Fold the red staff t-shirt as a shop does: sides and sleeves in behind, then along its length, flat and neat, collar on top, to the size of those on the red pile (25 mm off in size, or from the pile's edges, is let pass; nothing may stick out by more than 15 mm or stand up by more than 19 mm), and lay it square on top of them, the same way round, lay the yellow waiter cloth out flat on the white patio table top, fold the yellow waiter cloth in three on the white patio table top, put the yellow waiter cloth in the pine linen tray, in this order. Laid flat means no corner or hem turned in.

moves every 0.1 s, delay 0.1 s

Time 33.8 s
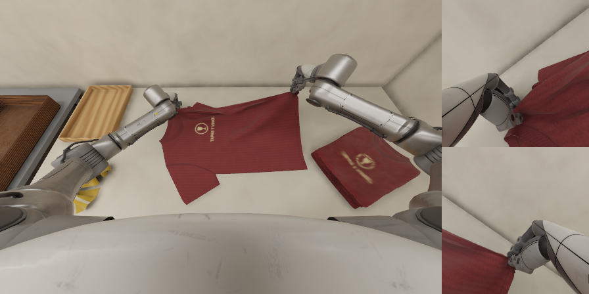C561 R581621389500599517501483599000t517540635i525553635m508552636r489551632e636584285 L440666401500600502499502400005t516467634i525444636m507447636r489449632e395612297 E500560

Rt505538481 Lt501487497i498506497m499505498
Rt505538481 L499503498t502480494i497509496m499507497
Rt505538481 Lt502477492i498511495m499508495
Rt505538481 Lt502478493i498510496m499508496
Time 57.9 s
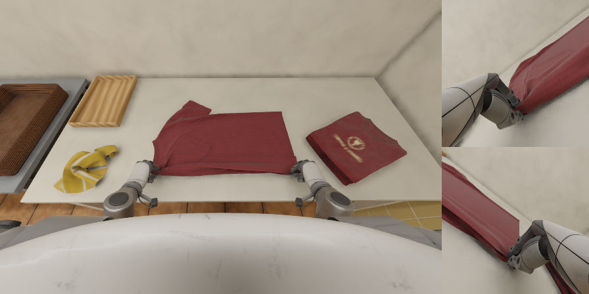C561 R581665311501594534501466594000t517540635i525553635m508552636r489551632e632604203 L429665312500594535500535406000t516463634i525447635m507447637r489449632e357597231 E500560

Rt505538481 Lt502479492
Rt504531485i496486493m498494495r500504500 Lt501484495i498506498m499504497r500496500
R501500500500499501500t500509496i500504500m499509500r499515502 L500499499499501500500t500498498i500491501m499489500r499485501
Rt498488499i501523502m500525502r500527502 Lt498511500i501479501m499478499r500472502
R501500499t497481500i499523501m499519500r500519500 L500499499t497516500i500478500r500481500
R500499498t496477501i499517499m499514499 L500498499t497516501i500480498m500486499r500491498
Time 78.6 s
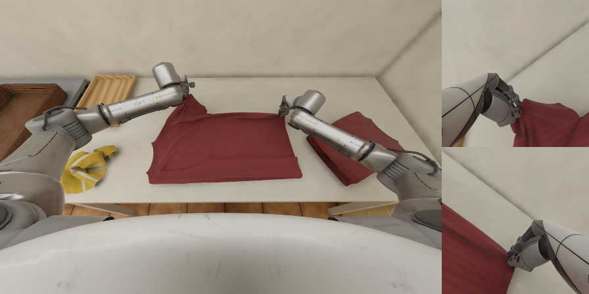C561 R579657386500600507500493600000t517540636i525555636m507556636r489551631e627603281 L457639401500600508500508400000t518454632i525438635m506439634r489442631e390590311 E500560

R500494493t503526490 L500485483t501488495
R500494492501500500500t503526490 L500486482t501488495
R500494491502500500500t503526490 L500486481501500500500t501488495
R500495491t503526490 L500487481t501488495e492495496
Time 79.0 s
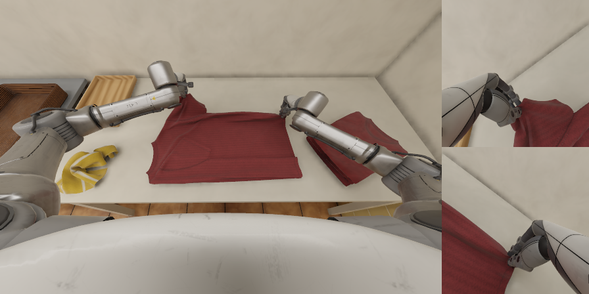C561 R580655383499600510500490600000t517540636i525555636m507556636r489551631e629602278 L457633393500600509500509400000t518454632i525438635m506439634r489442631e386589308 E500560

R500495491t503526490 L500488480501500500500t501488495e492494496
R500496492501500500500t503526490 L501490479t501488495
R500497492t503526490 L501491479500500500500t501488495
R500496491501500500500t503526490 L500492479501500500500t501488495
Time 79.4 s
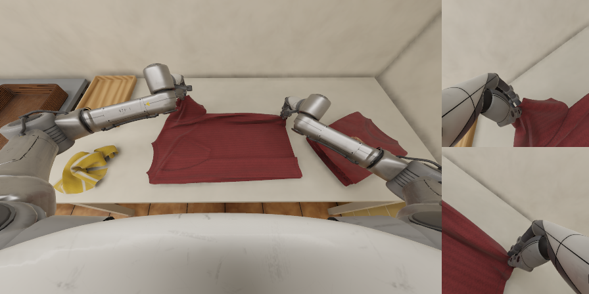C561 R580653380499599511500489599000t517540636i525555636m507556636r489551631e631603275 L458629385500599511500511401000t518454632i525438635m506439634r489442631e382588305 E500560

R500497491501500499500t503526490 L500493478t501488495
R500497491t503526490 L500494477t501488495
R500497491501500500500t503526490 L500495478501500500500t501488495
R500497491502500500500t503526490 L501496478t501488495
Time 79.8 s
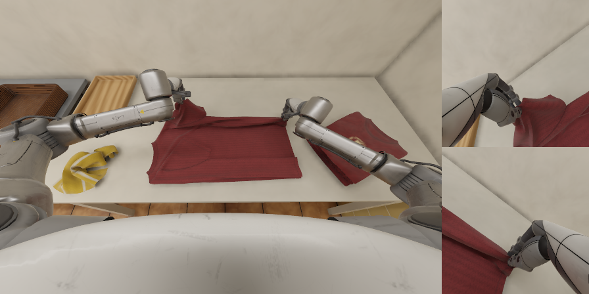C561 R580652376500599512500488599000t517540636i525555636m507556636r489551631e632603272 L458626375500599513500513401000t518454632i525438635m506439634r489442631e379589301 E500560

R500498491t503526490 L501497477t501488495e495500495
R500499492501500500500t503526490 L500498477501500500500t501488495
R500499492t503526490 L500499477t501488495
R500500492501500500500t503526490 L500501477t501488495
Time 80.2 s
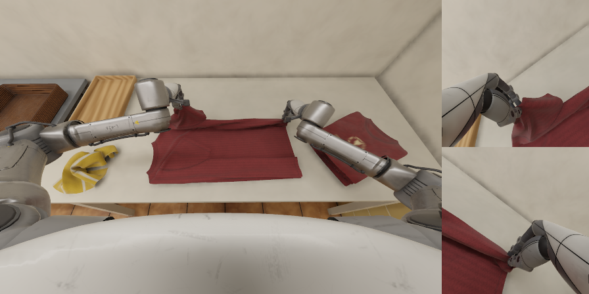C561 R580652373500599514500486599000t517540636i525555636m507556636r489551631e633603269 L458625366500599515500515401000t518454632i525438635m506439634r489442631e376590298 E500560

R500500492502500500500t503526490 L500503477501500500500t501488495
R500500492t503526490 L501503477t501488495
R500500492501500500500t503526490e503499495 L501503477t501488495
R500500492t503526490 L500504477501500501500t501488495
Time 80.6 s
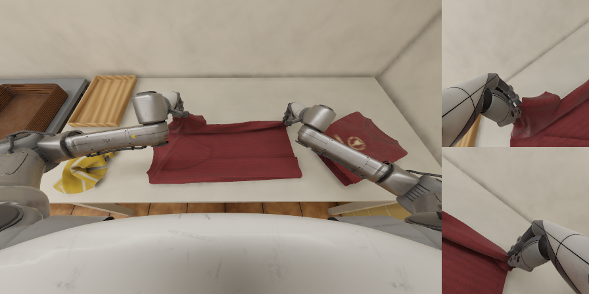C561 R580652370500599516500484599000t517540636i525555636m507556636r489551631e634604266 L458626356500599516500516401000t518454632i525438635m506439634r489442631e375594294 E500560

R500501492501500500500t503526490 L500506478t501488495e497505492
R500502493502500500500t503526490 L501507478501500500500t501488495
R499502493t503526490 L501508478t501488495
R499502493501500500500t503526490 L500509479501500500500t501488495
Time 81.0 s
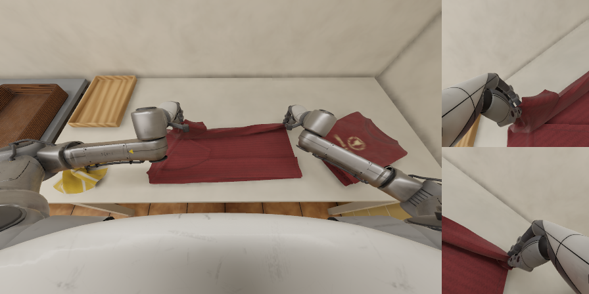C561 R580653367500598518500482598000t517540636i525555636m507556636r489551631e635605263 L459630347500598518500518402000t518453632i525438635m506439634r489442631e374597289 E500560

R500503493501500500500t503526490 L500511480t501488495
R500504494t503526490 L500512481501500500500t501488495
R500503495502500500500t503526490 L501512481t501488495
R500503495t503526490 L501514481501500500500t501488495e499508489
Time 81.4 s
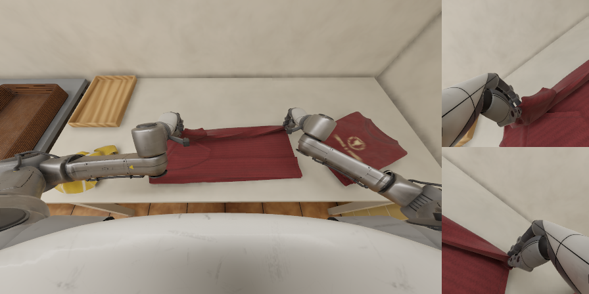C561 R580655365500598520500480598000t517540636i525555636m507556636r489551631e634606260 L459635339500598519500519402000t518453632i525438635m506439634r489442631e373602283 E500560

R500504494501500500500t503526490 L500515482t501488495e499508489
R500504495501500500500t503526490 L500515484501500500500t501488495e499509487
R500504496502500500500t503526490 L500516485t501488495
R500505496t503526490 L500517486501500500500t501488495
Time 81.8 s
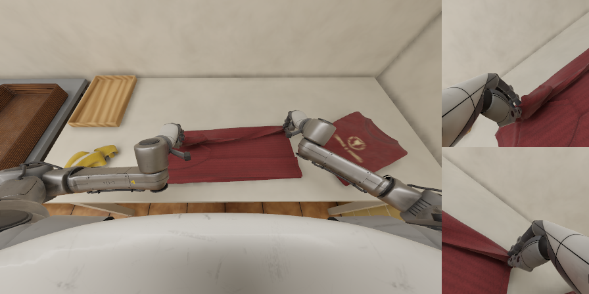C561 R580657364500598522500478598000t517540636i525555636m507556636r489551631e634608257 L459642332500598521500521402000t518453632i525438635m506439634r489442631e373606277 E500560

R500506496501500500500t503526490 L500518487501500500500t501488495
R500506497501500500500t503526490 L501519488501500500500t501488495
R500506498502500500500t503526490 L501520490502500500500t501488495
R501506498t503526490 L500520492t501488495e500505490
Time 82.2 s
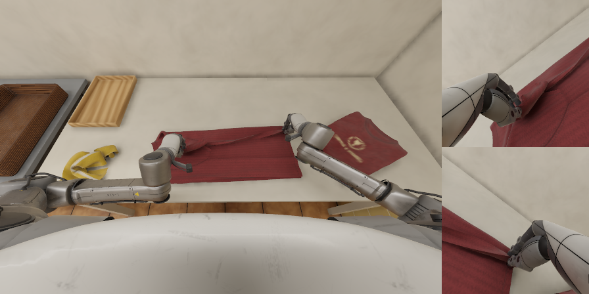C561 R580660363500597524500476597000t517540636i525555636m507556636r489551631e633610255 L459650328500597523500523403000t518453632i525438635m506439634r489442631e374611271 E500560

R501506498501500500500t503526490 L500519493t501488495e500503493
R500505499501500500500t503526490 L500518494501500500500t501488495e500505492
R499504499501500500500t503526490 L500516495t501488495e501505493
R499504499501500500500t503526490 L500513496501501499500t501488495e501503495
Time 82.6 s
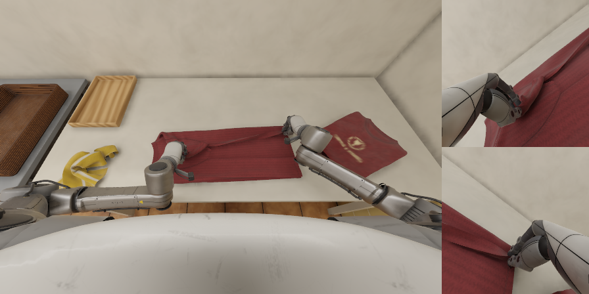C561 R581663363500597525500475597000t517540636i525555636m507556636r489551631e632612253 L459658325499597524500524403000t518453632i525438635m506439634r489442631e374613267 E500560

R500503499t503526490 L500510498t501488495e500502496
R500502499501500500500t503526490 L500508499501500500500t501488495e501502498
Rt503526490 L500505499t501488495
R500501499t503526490 Lt501488495
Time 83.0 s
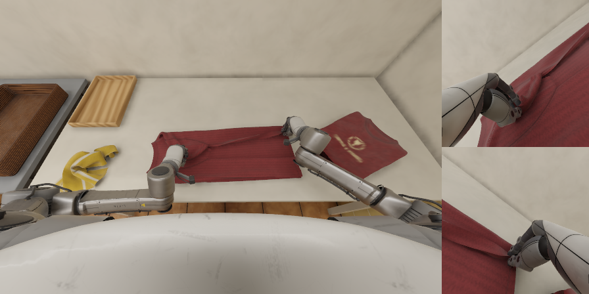C561 R581664363500597526500474597000t517540636i525555636m507556636r489551631e631613253 L460662325500597525500525403000t518453632i525438635m506439634r489442631e374614266 E500560

Rt503526490 L499501499t501488495
Rt503526490 Lt501488495
Rt503526490 Lt501488495
Rt503526490 L500499499t501488495
R500499499t503526490 Lt501488495
R500499497499500500500t503526490 L500500499499500500500t501488495
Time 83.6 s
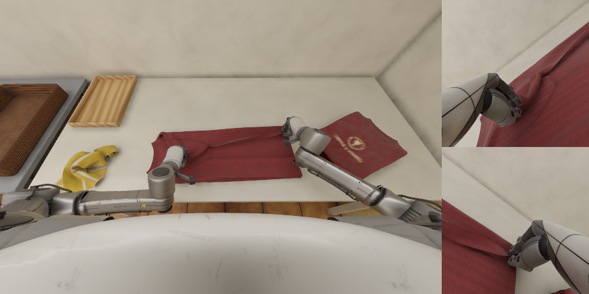C561 R581664363500597526500474597000t517540636i525555636m507556636r489551631e631613253 L460662325500597525500525403000t518453632i525438635m506439634r489442631e374614266 E500560

R501500494498500499500t503526490 L500501499t501488495
R501500493498500499500t503526490 L500501500498500500500t501488495
R501500494498500500500t503526490 L500501500t501488495
R500500496t503526490 Lt501488495
